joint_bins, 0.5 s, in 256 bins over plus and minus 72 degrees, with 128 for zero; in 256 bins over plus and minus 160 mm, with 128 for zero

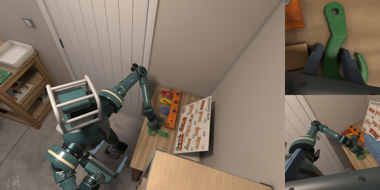R joints 74 30 -7 121 -64 81 18, 287 -81 1345, -1 98 -20, 98 -3 -18, 110. L joints 79 87 -107 133 -139 48 56, 390 318 866, 53 -8 -84, -16 -99 0, 35. Torso joints 387. Base. Camera 440 -205 2063, -22 52 -83, 87 48 7

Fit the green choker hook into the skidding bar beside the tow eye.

128 128 128 128 128 128 128 255 127 127 128 127 127 127 129 0 128 128 128 128
